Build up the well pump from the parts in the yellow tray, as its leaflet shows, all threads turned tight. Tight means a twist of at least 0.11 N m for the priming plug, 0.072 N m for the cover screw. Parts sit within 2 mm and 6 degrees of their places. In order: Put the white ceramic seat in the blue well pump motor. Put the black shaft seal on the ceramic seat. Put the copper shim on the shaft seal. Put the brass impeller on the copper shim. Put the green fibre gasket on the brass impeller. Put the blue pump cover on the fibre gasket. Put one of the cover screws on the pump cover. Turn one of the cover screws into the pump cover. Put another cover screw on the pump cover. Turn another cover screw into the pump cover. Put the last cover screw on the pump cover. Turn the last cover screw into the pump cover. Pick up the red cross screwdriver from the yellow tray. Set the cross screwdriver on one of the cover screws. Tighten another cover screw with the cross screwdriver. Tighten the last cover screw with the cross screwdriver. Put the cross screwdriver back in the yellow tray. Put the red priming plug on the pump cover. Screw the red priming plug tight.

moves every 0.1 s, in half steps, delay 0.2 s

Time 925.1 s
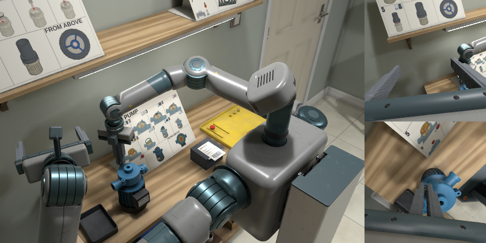C537 R436736489500600500594500465008e513652522 L413637412456528585589503545128e434695323

R506498498500532500500
hold
hold
hold
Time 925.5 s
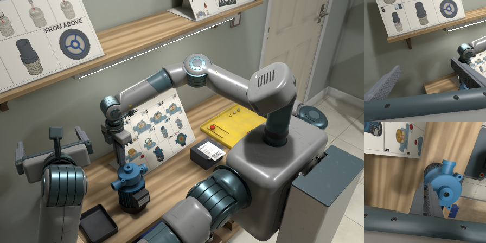C537 R436736489499600500572500430008e513649521 L413637412456528585589503545128e434695323

hold
R504498498500498498510
R504498498500498498508
R504498498500492500500
R504496500500454500500
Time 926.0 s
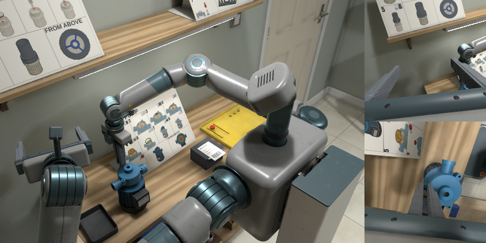C537 R436736489500600500571500430018e513649521 L413637412456528585589503545128e434695323

R504496500500410500500
R504496500500378500500
R502496500500366500500
R504496500500362500500
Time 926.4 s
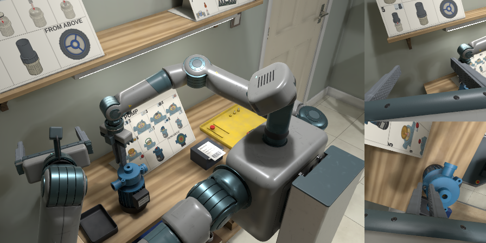C537 R436736488500600500585500448016e513651521 L413637412456528585589503545128e434695323

R502498500500362500500
R504498500500360500500
R502498500500360500500
R504498500500360500500
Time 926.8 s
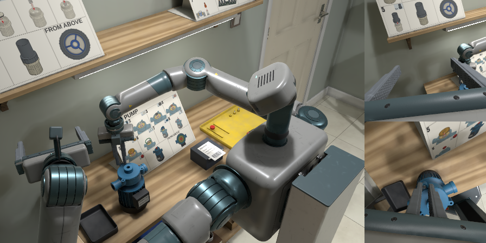C537 R436735489500600500597500525016e513654523 L413637412456528585589503545128e434695323

R504498500500362500500
R504498500500362500500
R504498500500362500500
R502498500500360500500
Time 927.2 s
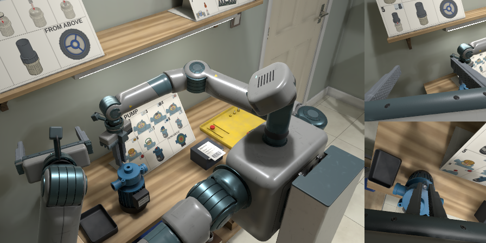C537 R436735489500600500548500588016e513658524 L413637412456528585589503545128e434695323

R502498500500360500500
R504498500500360500500
R504498500500360500500
R504498500500362500500
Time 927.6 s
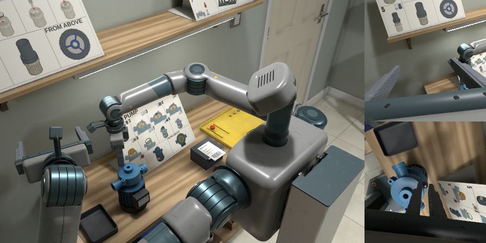C537 R436735488500600500469500595016e513661525 L413637412456528585589503545128e434695323

R502498500500362500500
R504498500500360498500
R504498500500360498500
R502498498500360500500
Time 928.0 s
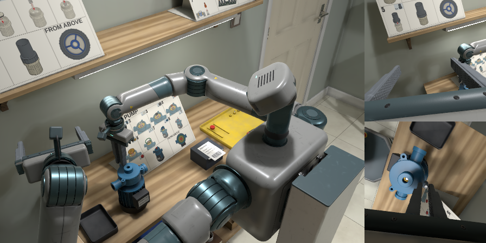C537 R436735489500600500409499542016e513663526 L413637412456528585589503545128e434695323

R502498500500362500500
R504498500500362500500
R504498500500360500500
R504498500500360500500
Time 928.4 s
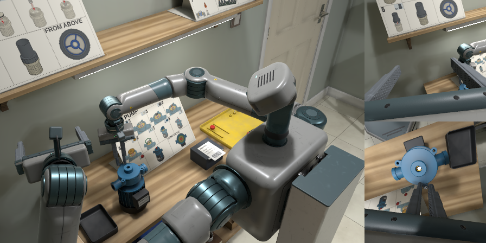C537 R436735488500600500407500462016e513665526 L413637412456528585589503545128e434695323

R504498500500360500500
R504500500500360500500
R502500500500368500500
R502500500500406500500
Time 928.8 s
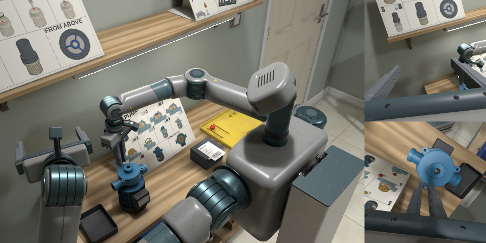C537 R436735489500600500465500406016e513667526 L413637412456528585589503545128e434695323

hold
hold
hold
hold
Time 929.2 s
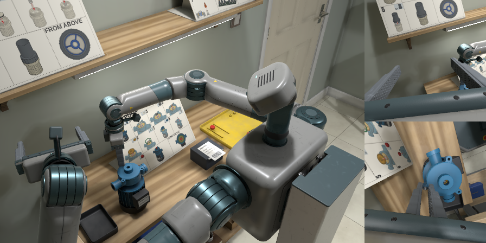C537 R436736489500600500524500403016e513668526 L413637412456528585589503545128e434695323

hold
R504498500500500500485
hold
hold
hold
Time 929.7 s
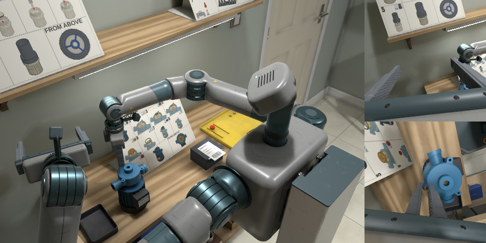C537 R436736489500600500525500403011e513668526 L413637412456528585589503545128e434695323

R504498500500524500500
R504498500500568500500
R504498500500606500500
R504498500500628500500
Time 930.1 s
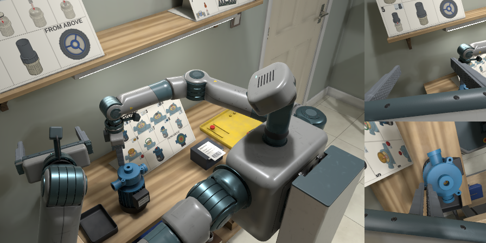C537 R436736489500600500522500403008e513668526 L413637412456528585589503545128e434695323

R504498500500636500500
R504498502500640500500
R504498502500640500500
R504498502502640500500
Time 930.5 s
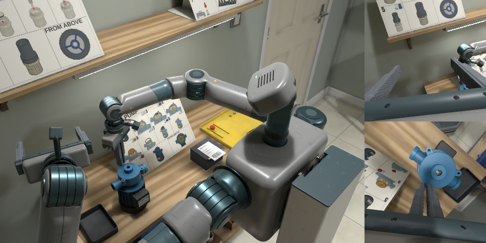C537 R436736488500600500457500410008e513667526 L413637412456528585589503545128e434695323

R504498502502640500500e496486490
R506498504502640500500
R506498504500640500500
R506498504500640500500
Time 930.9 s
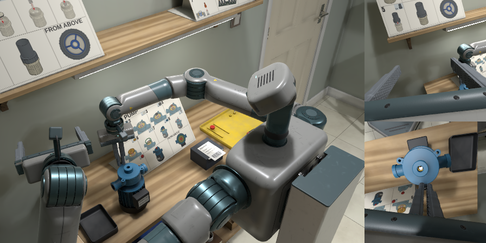C537 R435736488500600500404500470008e513666526 L413637412456528585589503545128e434695323

R508498504500640500500
R508498504500640498500
R510498504500640498500
R510498502500640498500
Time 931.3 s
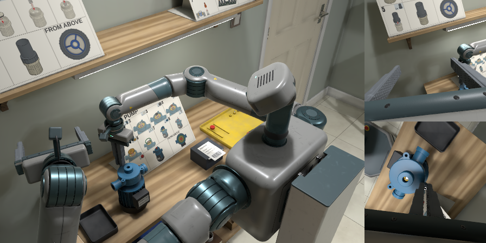C537 R435736488499600500413500550008e513663526 L413637412456528585589503545128e434695323

R510498502502638498500
R510498502500638496500
R510498502500638496500
R510498500500640498500
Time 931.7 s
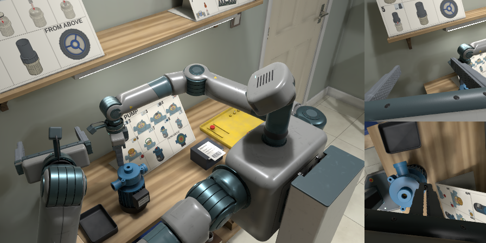C537 R435736488499600500478500597008e513661526 L413637412456528585589503545128e434695323

R510498500500640498500e496480486
R510498500500640498500
R510498498500640498500
R510498498500640498500
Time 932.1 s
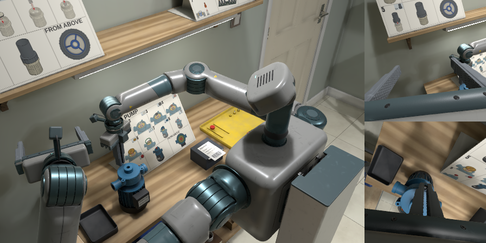C537 R435736489499600500556501583008e513659525 L413637413456528585589503545128e434695323

R510498498500638498500
R508498498498638498500
R508498498498638498500
R508498498498640498500
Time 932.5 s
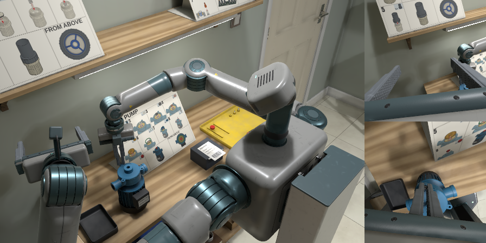C537 R435736489499600500599501515008e513655523 L413637413456528585589503545128e434695323

R506498498500616498500
R506498498500572498500
hold
hold
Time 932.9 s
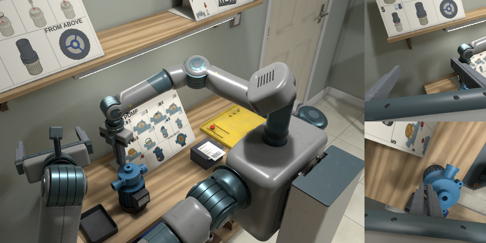C537 R436736489499600500581500441008e513651522 L413637412456528585589503545128e434695323

hold
hold
R506498498500500500510
R506498498500498500508
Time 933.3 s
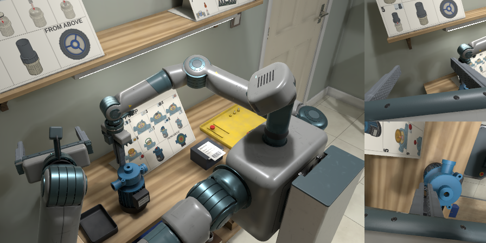C537 R436736489500600500571500430008e513651521 L413637412456528585589503545128e434695323

hold
R502498500
R502498500500492500500
R502496500500454500500
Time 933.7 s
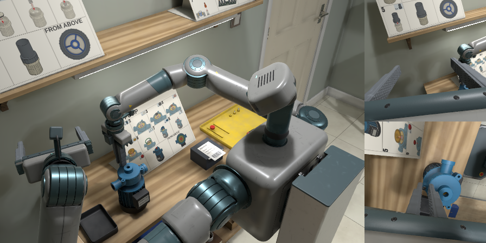C537 R436736488500600500572500430016e513651521 L413637412456528585589503545128e434695323

R504496500500412500500
R504496500500380500500
R504496500500366500500
R502498500500362500500
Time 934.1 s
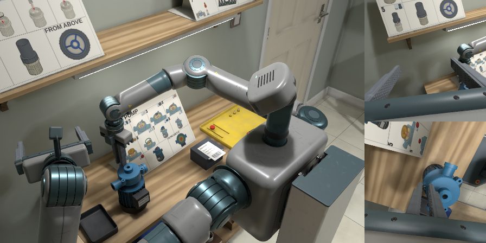C537 R436736489500600500585500448016e513652522 L413637412456528585589503545128e434695323

R502498500500360500500
R504498500500360500500
R504498498500360500500
R504498500500362500500
